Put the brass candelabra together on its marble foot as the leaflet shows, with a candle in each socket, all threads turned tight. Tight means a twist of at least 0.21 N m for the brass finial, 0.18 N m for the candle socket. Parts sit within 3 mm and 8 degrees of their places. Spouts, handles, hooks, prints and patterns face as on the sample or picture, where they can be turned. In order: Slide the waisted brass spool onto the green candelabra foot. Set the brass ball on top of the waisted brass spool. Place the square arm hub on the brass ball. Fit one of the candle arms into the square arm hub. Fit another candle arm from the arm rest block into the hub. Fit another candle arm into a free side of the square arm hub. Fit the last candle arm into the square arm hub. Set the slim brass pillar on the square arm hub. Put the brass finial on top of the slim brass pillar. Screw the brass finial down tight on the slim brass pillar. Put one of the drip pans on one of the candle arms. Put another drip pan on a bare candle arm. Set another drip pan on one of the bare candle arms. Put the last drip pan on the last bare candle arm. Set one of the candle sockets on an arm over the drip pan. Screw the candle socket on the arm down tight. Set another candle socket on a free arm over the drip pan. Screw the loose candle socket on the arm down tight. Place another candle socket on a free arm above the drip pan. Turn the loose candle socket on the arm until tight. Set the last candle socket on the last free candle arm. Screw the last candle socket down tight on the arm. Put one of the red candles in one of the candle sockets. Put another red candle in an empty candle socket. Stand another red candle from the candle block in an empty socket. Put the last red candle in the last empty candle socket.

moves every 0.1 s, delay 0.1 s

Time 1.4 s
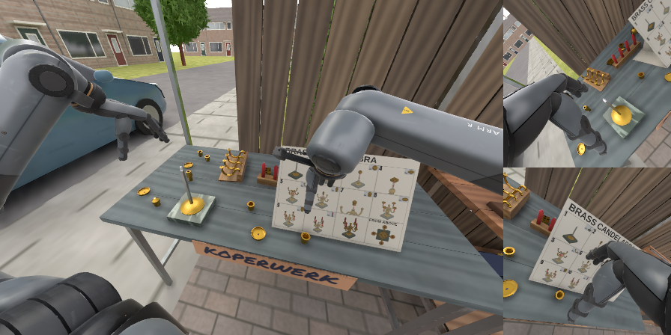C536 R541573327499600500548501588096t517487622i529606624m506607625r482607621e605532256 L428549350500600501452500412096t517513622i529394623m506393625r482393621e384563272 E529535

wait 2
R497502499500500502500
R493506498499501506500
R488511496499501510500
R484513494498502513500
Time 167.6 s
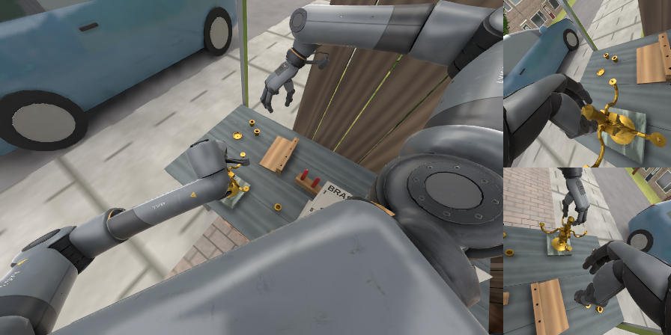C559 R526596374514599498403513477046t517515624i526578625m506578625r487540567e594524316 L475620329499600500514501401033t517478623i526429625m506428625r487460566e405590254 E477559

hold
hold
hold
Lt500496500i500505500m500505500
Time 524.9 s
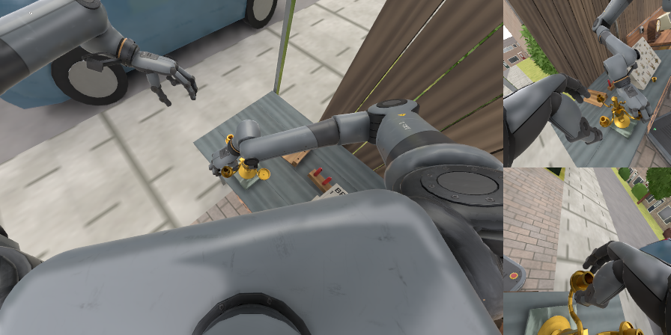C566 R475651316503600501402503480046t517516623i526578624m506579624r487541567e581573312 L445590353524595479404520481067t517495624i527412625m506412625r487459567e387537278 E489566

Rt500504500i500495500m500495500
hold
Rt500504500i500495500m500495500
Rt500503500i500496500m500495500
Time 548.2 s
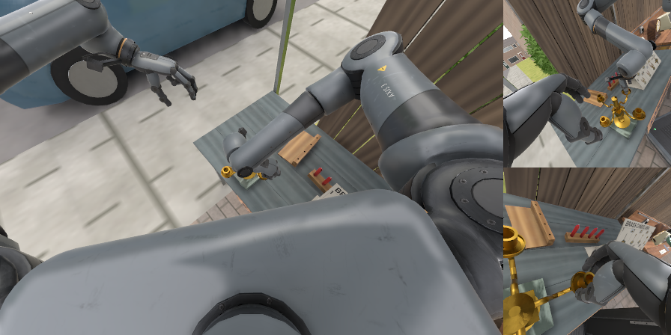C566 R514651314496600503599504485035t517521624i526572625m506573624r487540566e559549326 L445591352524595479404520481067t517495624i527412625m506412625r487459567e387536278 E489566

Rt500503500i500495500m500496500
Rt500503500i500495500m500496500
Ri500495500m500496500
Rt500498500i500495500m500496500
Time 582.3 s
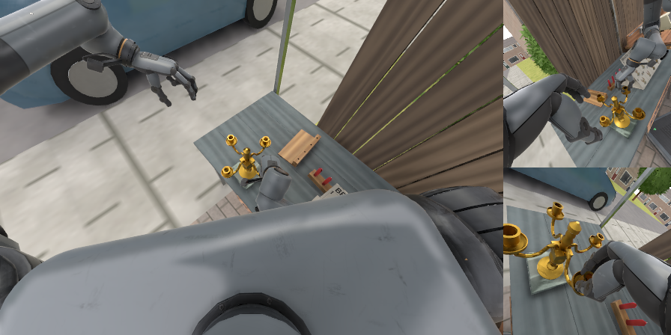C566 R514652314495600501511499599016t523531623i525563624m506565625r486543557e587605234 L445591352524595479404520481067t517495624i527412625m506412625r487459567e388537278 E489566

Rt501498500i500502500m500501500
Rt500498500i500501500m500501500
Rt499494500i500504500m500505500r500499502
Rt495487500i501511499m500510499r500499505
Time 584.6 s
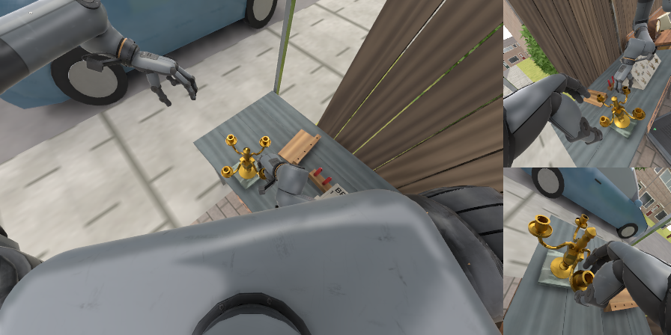C566 R515651314494600501468498595047t517516623i526579624m506579624r487540567e602596243 L445591353524595479404520481067t517495624i527412625m506412625r487459567e388536278 E489566

Rt500505500i500495500m500495500
hold
Rt499504500i500496500m500495500
Rt499503500i500496500m500495500
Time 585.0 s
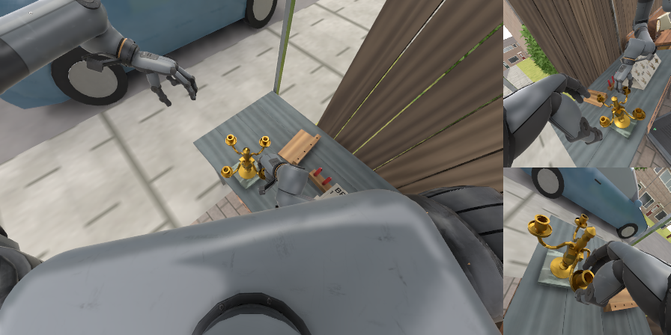C566 R515651314494600501468497595039t517519623i526575624m506575624r487540567e602596243 L445591352524595479404520481067t517495624i527412625m506412625r487459567e387536278 E489566

Rt500503500i500496500
Rt500503500i500496500m500495500
Rt500504500i500497500m500496500
Ri500496500m500495500
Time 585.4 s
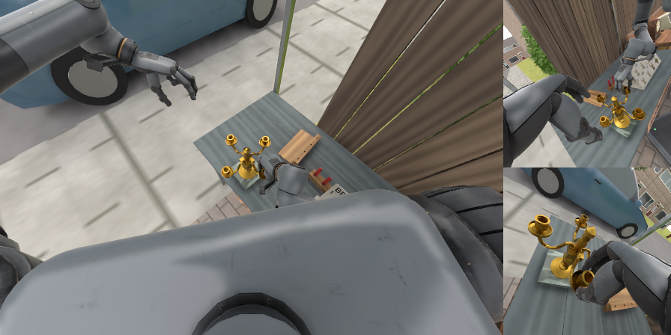C566 R515651314494600501468498595031t517523623i526570624m506569624r487540567e602596243 L445591352524595479404520481067t517495624i527412625m506412625r487459567e387536278 E489566

Rt500504500m500495500
Rt500504500i500496500m500495500
Rt500504500i500501500m500501500
Rt500504499i500499500m500497499
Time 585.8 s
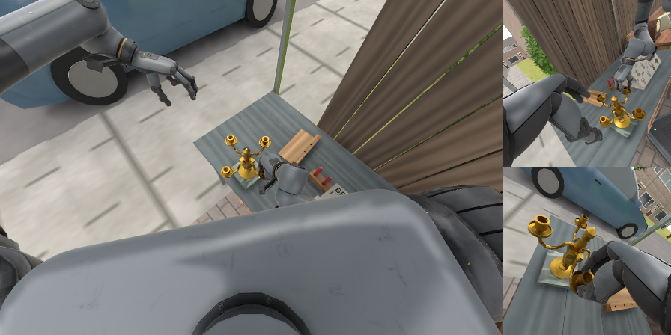C566 R515651314494600501468497595023t517527624i525567624m506565625r487540567e602596243 L445591352524595479404520481067t517495624i527412625m506412625r487459567e387536278 E489566

Rt502516495i499493498m500492496r500500498
Rt503526490i499486496m500485494r500500497
Rt503529489i499484495m500484493
Ri499484495m500484493r500500497
Rr500500497
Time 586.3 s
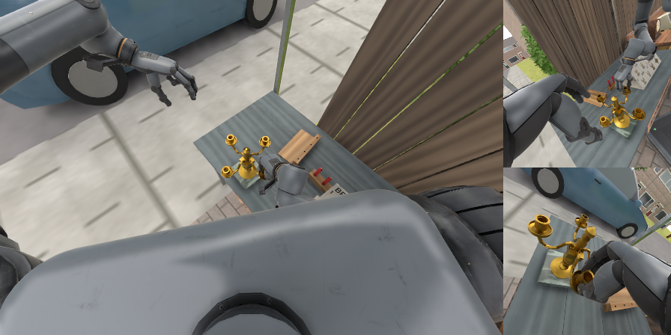C566 R515651314494600501468497595019t517530623i525566624m506563624r487540564e602596243 L445591352524595479404520481067t517495624i527412625m506412625r487459567e387536278 E489566

Rr500500497
Rt503529488r500500497
hold
R500500500500502500500r500501497
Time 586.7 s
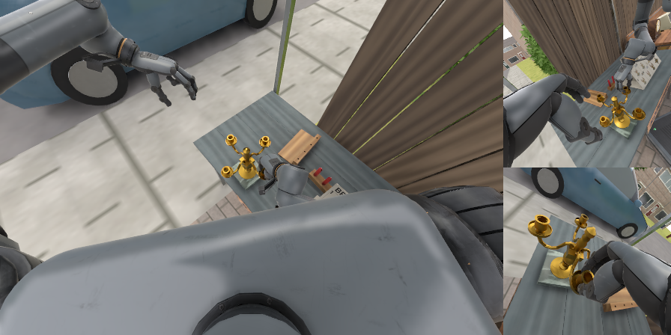C566 R515651314494600501468497595018t517530623i525566624m506563624r487540561e602596243 L445591352524595479404520481067t517495624i527412625m506412625r487459567e387536278 E489566

R500500500499511500500
R499500500499522500500
R498500500499527500500t505528489r500501499e469519483
R498500499499526500500
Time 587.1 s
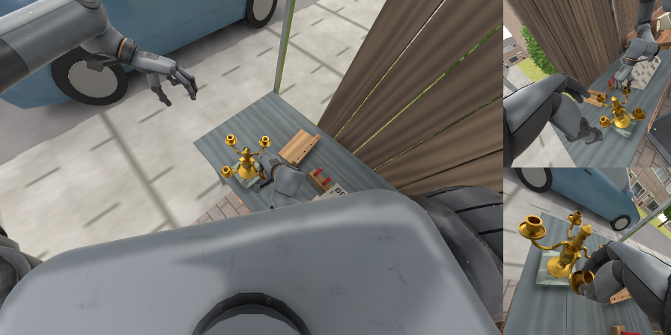C566 R515651314494600501484498599018t514530623i525565624m506564624r487541558e596600239 L445591352524595479404520481067t517495624i527412625m506412625r487459567e387536278 E489566

R499500500499517500500
R501500500t511529489m500483493r500501499
hold
Rt513529489i499488496
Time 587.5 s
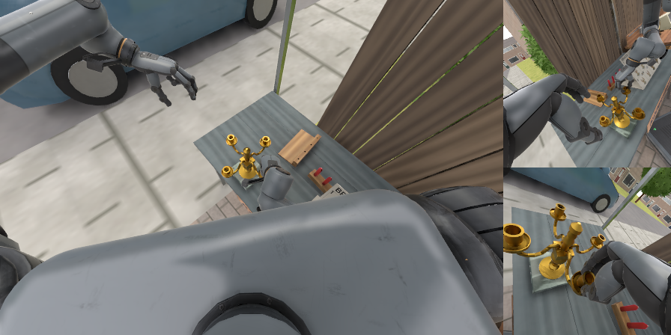C566 R514651314494600501508500600017t510530622i525563624m506564624r487542557e588605235 L445591353524595479404520481067t517495624i527412625m506412625r487459567e388536278 E489566

hold
Rt514529489
hold
Rt515529488
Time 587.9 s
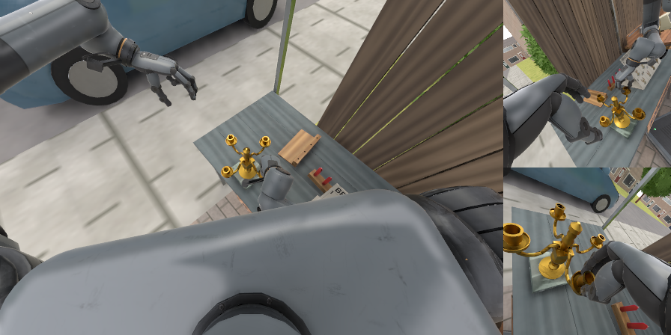C566 R514651314494600501508500600017t511530622i525563624m506564625r486543556e588605235 L445591352524595479404520481067t517495624i527412625m506412625r487459567e388536278 E489566

R502500500500502500500
R501500500499510500500
R501501501499518500500
R499500501500515500500i499485495m500490495
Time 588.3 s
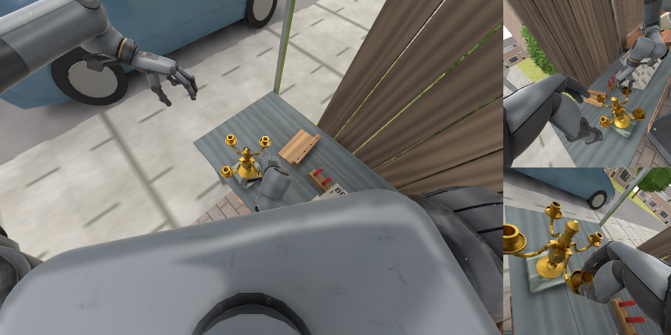C566 R514651313494600501517500599016t515529623i525565624m506559623r486543556e586605234 L445590353524595479404520481067t517495624i527412625m506412625r487459567e387536278 E489566

hold
Ri498482494m500498499
hold
hold
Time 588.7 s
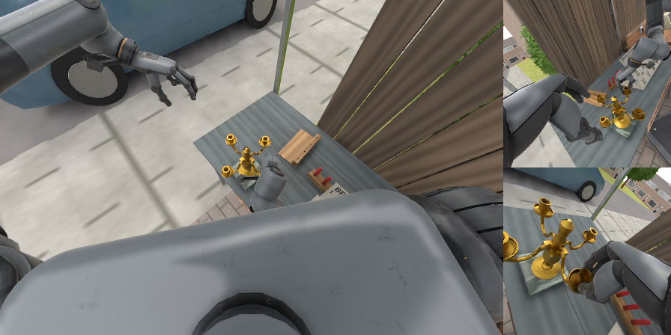C566 R515651313495600501526500597013t517531622i525566624m506554621r486543556e581607233 L445590353524595479404520481067t517495624i527412625m506412625r487459567e387537279 E489566

hold
R497501503
Rt508523492i499485495m500499499
Rt503509498i499494499m500499500
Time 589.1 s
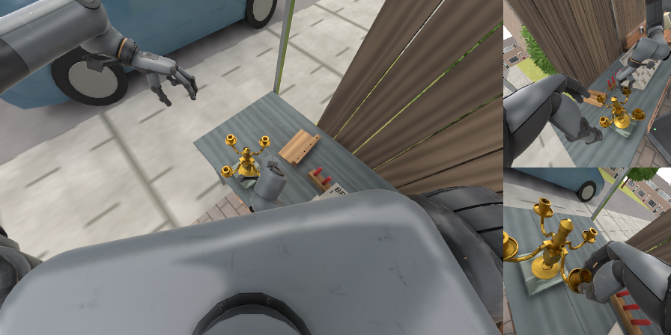C566 R515651313495600501526500597013t517531622i525566625m506555621r486543556e581607233 L445590353524595479404520481067t517495624i527412625m506412625r487459567e387537279 E489566

Rt500499500i500501500m500501500
hold
Rt501499499i500502500m500503500
Rt501500499i500503500m500503500
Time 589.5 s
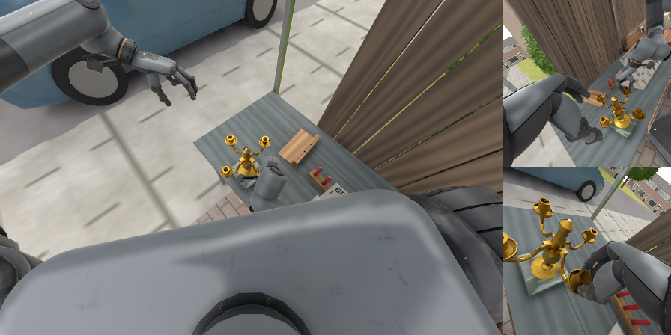C566 R515651313495600501526500597018t515527623i525567625m506555621r486543556e581607232 L445590353524595479404520481067t517495624i527412625m506412625r487459567e387536278 E489566

Rt502497500i501506500m500508501r500500501
Rt502491501i501510500m500518503r500499505
Rt502488501i501510500m500519503
Ri501506500r500499505
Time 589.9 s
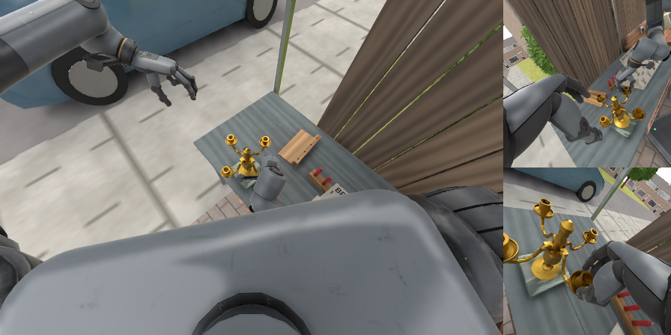C566 R514651314495600501526500597035t517521623i526575625m506568623r487542559e581607233 L445591353524595479404520481067t517495624i527412625m506412625r487459567e387536278 E489566

R500500500t500496500i500501500r500499505 L501500500
Rr500499505
Rt500501500m500501500
Rr500499502
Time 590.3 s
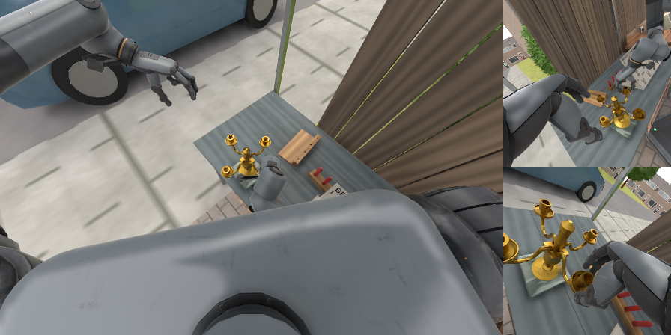C566 R514651314495600501526500597047t517514623i526578625m506577624r487541565e581607233 L445591353524595479404520481067t517495624i527412625m506412625r487459567e387536278 E489566

hold
hold
R500491500 L499500500
R501482500
R501479500e501500503
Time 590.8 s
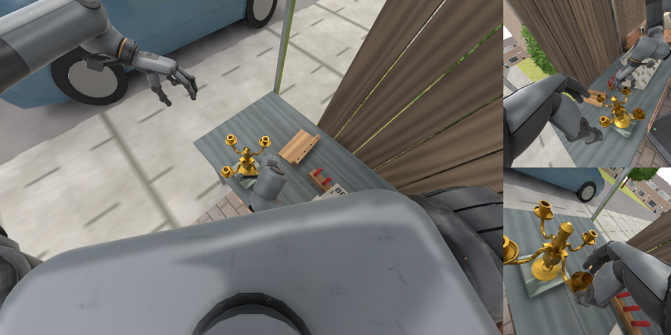C566 R514649314494600501526500597047t517515623i526578625m506578624r487540567e581607232 L445591353524595479404520481067t517495624i527412625m506412625r487459567e387537278 E489566

R501482500
R501489500
hold
hold
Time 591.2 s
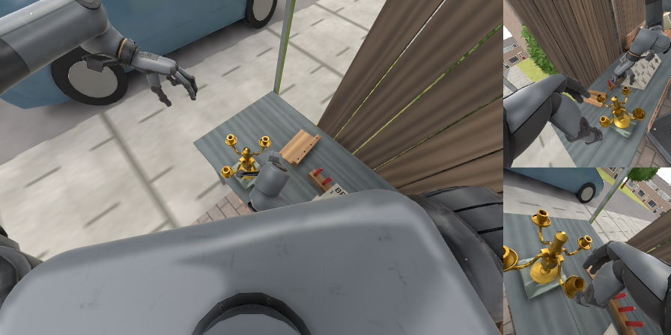C566 R515643314494600501526500597047t517515623i526578625m506578624r487540567e581607233 L445591353524595479404520481067t517495624i527412625m506412625r487459567e387537278 E489566

hold
R500499510500494500500t500505500i500495500m500496500
R501498521499488500500
R506498527500483500500t500505500m500496500
R510499528500481500500t500506500i500497500r500500499
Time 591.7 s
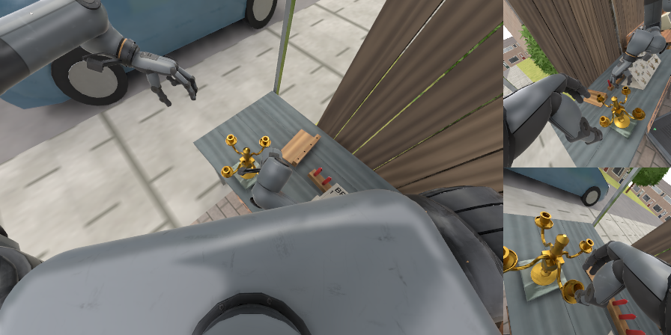C566 R515642318495600500517501598041t517518623i526575625m506575624r487540567e583608237 L445591353524595479404520481067t517495624i527412625m506412625r487459567e387537278 E489566

R515501527500481499500t500501500i500499500r500501500
R518502524500481499500t500504500i500497500m500498500
R522503522500480500500t500499500i500501500m500500501r500500501
R525503520500480500500
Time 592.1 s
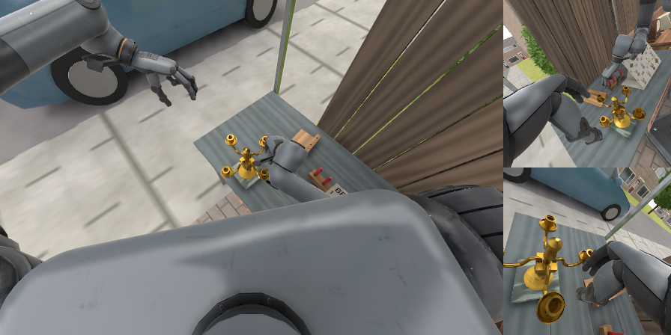C566 R521643329496600498489501599034t517522623i526572625m506573624r487541567e593603246 L445591352524595479404520481067t517495624i527412625m506412625r487459567e387537278 E489566

R528505518500481500500m500501500e535472516
R529506517501481500500e534468516
R532506515501481500500t500499500
R534507513500481499500
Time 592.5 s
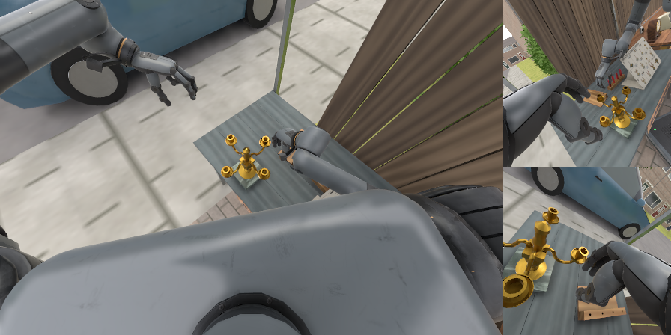C566 R532645337497600498460501592036t517521623i526573625m506573625r487540567e607591253 L445590353524595479404520481067t517495624i527412625m506412625r487459567e387536278 E489566

R536508510500481499500
R537509508500481500500
R540511506500481500500
R542511503500481500500
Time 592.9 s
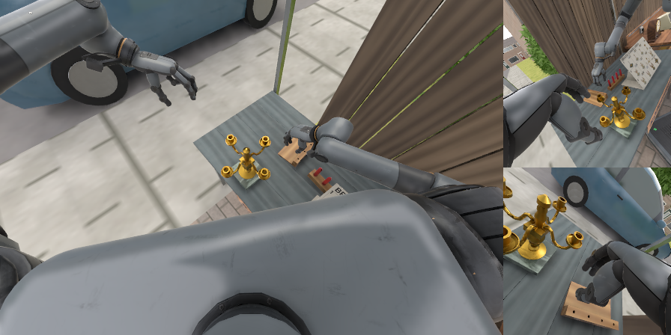C566 R547648342498600498436501577037t517520623i526573625m506573624r487540567e619573260 L445590353524595479404520481067t517495624i527412625m506412625r487459567e387536278 E489566

R543512499500481499500
R544513496500482499500e504467516
R546515490500483500500e502484504
R547517482500483500500
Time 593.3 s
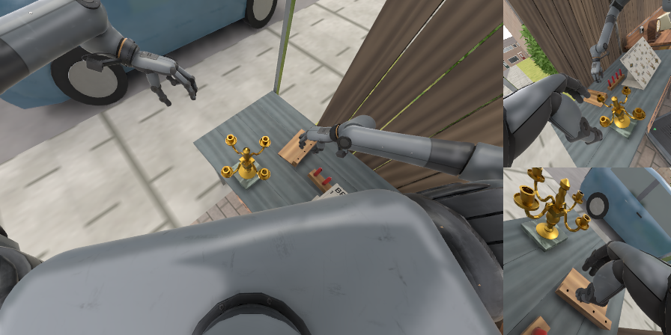C566 R566653342500600498417501556037t517520623i526573625m506573624r487540567e624554268 L445591352524595479404520481067t517495624i527412625m506412625r487459567e387536278 E489566

R544518473500484500500
R539519465500487500500
R532518460501491500500
R524517458500495500500
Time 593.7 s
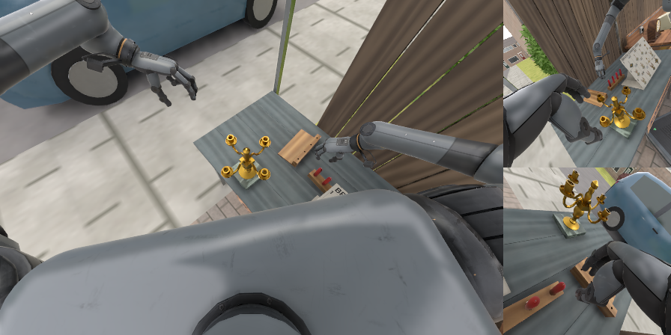C566 R584661332500600499407500537037t517520623i526573625m506573624r487540567e625554263 L445591353524595479404520481067t517495624i527412625m506412625r487459567e387537278 E489566

R514513464
R507508475
R503504487
R500501496500500500500
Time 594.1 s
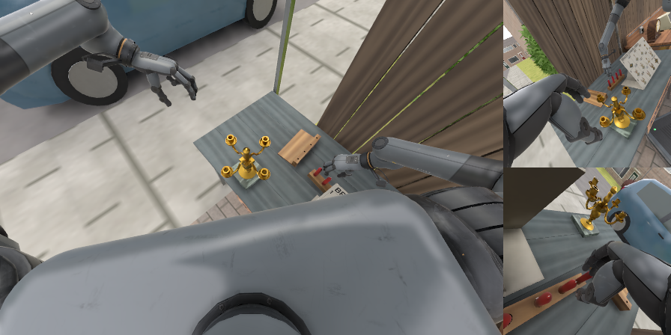C566 R592667317500600500405500533037t517520623i526573625m506573624r487540567e626552255 L445591353524595479404520481067t517495624i527412625m506412625r487459567e387537278 E489566

R499500500
hold
hold
R499508499
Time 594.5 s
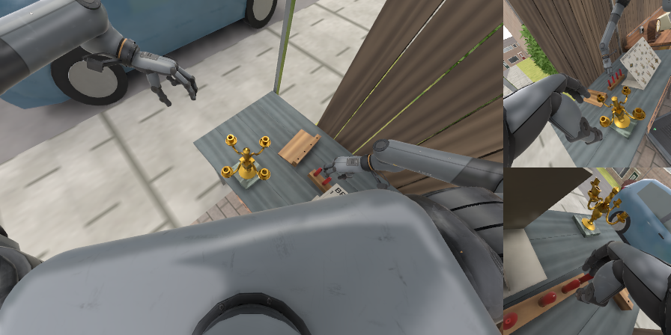C566 R592667316500600500405500533037t517520623i526573625m506573624r487540567e626552255 L445591353524595479404520481067t517495624i527412625m506412625r487459567e387537278 E489566

R498519499
R498526500e495524501
R499528500e494524502
R500527500e493524501
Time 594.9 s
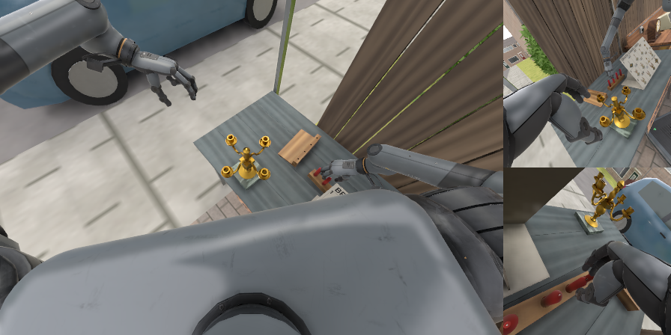C566 R591675316500600499405500533037t517520623i526573625m506573624r487540567e625559255 L445591353524595479404520481067t517495624i527412625m506412625r487459567e387536278 E489566

R499523500e493521500
R499515499e495513500
Re498505500
hold
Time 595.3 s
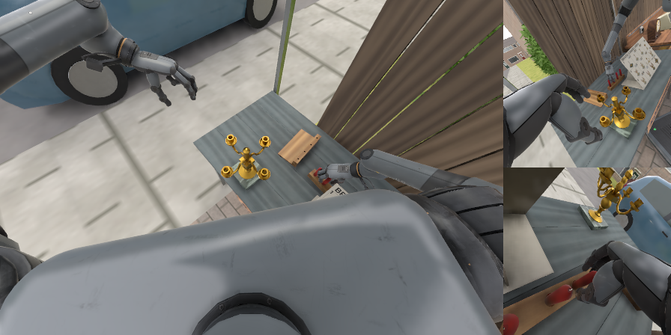C566 R591683316500600500405500533037t517520623i526573625m506573624r487540567e622567255 L445590353524595479404520481067t517495624i527412625m506412625r487459567e387537278 E489566

hold
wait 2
Rt500504500i500495500m500496500
Rt500505500m500495500
Ri500495500m500495500
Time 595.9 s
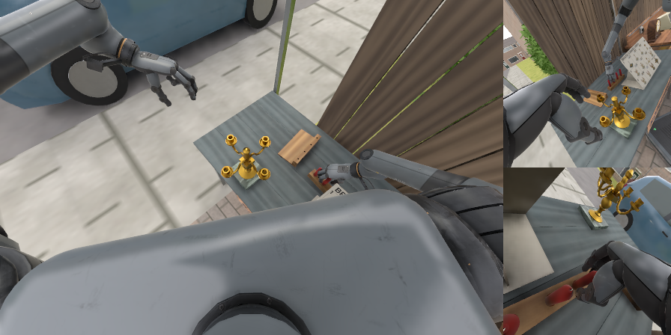C566 R591683316500600500405500533033t517522623i526571625m506572625r487540567e622568255 L445591353524595479404520481067t517495624i527412625m506412625r487459567e387537278 E489566

Rt500504500i500495500m500495500
Rt500503500i500495500m500495500
Rt500503500i500495500m500495500
Rt500503500i499495500m500495500
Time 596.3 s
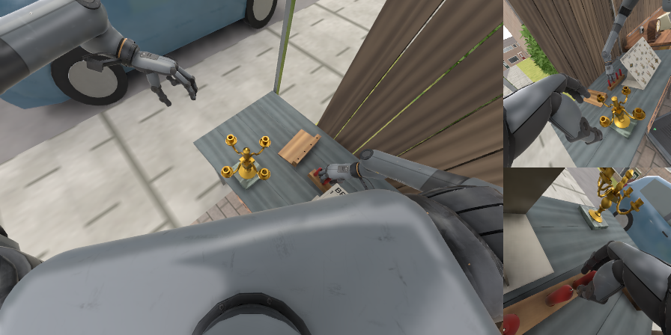C566 R591683316500600500405500533022t517527623i525565625m506565625r487540567e622568255 L445591353524595479404520481067t517495624i527412625m506412625r487459567e387537278 E489566

Rt500504500i500495500m500495500
Rt500504500i499495500m500495500
Rt500504500i499494500m500495500
Rt500499500i500499500m500497500
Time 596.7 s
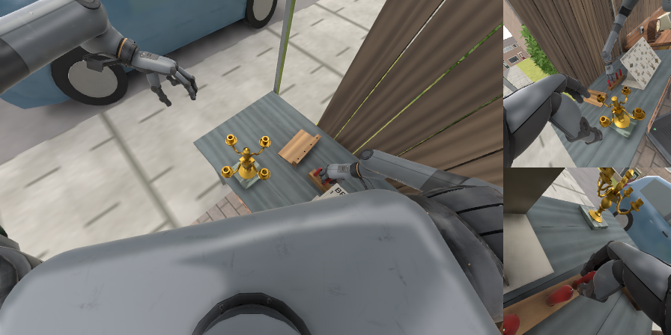C566 R591683316500600500405500533014t517530624i525560625m506560625r487540567e622568255 L445591353524595479404520481067t517495624i527412625m506412625r487459567e387537278 E489566

Rt501510497i500495498m500496498r500500499
Rt502523492i499490495m500492495r500500497
Rt504533486i499484493m500487492
Rr500500497
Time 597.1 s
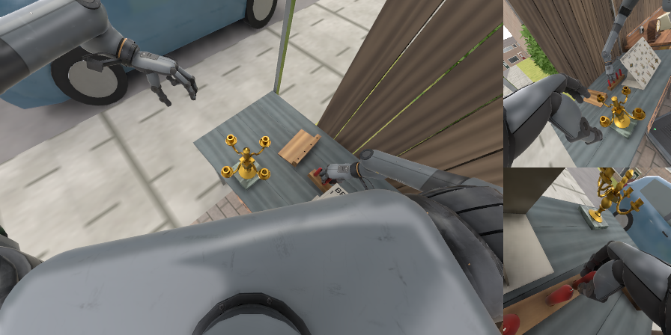C566 R591683316500600500405500533010t517532623i525558624m506558624r487540565e622568255 L445591353524595479404520481067t517495624i527412625m506412625r487459567e387537278 E489566

Rm500486493r500500497
Rt504529488r500500497
Rr500500497
hold
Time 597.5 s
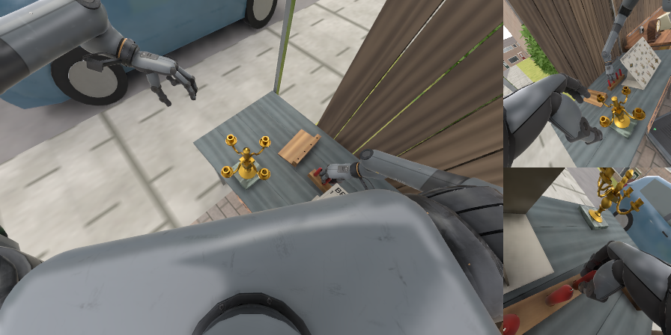C566 R591683316500600500405500533009t517533623i525558624m506558624r487540562e622568255 L445591353524595479404520481067t517495624i527412625m506412625r487459567e387537278 E489566

R500497500r500500497
R501491500
R501486500
R500483500r500501498
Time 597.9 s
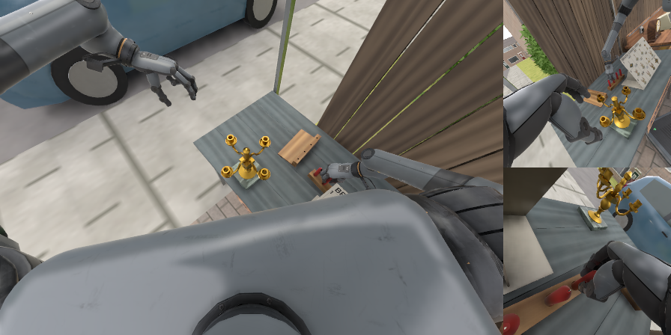C566 R591681316500600500405500533009t517533623i525558624m506558624r487540559e623566255 L445591353524595479404520481067t517495624i527412625m506412625r487459567e387537278 E489566

R499483500
R500484501
R501488500r500502499
R500494499500500501500
